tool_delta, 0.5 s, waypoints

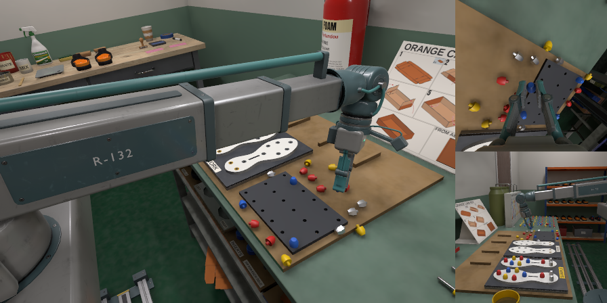R 209 452 518, -19 95 -24, -52 -31 -79, 17. Base. Camera 525, -7 54 84, 99 12 0

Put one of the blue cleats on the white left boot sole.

R361459483502568515483
